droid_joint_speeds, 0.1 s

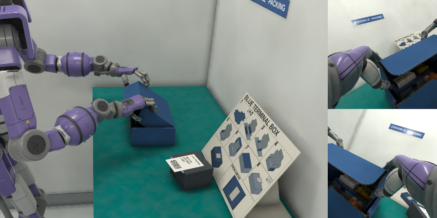R joints 15 30 -33 110 -25 -27 63, 495 -90 967, 63 29 -72, 74 7 67, 51, tips 14 14 125, 21 80 126, 4 81 125, -12 81 122. L joints 25 33 -19 87 100 -27 -56, 541 146 968, 46 -52 -72, -65 35 -67, 53, tips 14 -13 124, 21 -81 126, 4 -81 125, -12 -81 121. Torso joints 529. Base. Camera 97 -1344 1646, 32 84 -45, 94 -33 6

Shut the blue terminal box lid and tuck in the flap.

[0.00, 0.00, 0.00, 0.00, 0.00, 0.00, 0.00, 0.48, 0.000, 0.000, 0.000, 0.000, 0.000, 0.000, 0.000, 0.000, 0.000, 0.000, 0.000, 0.000, 0.00, 0.00, 0.00, 0.00, 0.00, 0.00, 0.00, 0.49, 0.000, 0.000, 0.000, 0.000, 0.000, 0.000, 0.000, 0.000, 0.000, 0.000, 0.000, 0.000, 0.000, 0.000, 0.000, 0.00]
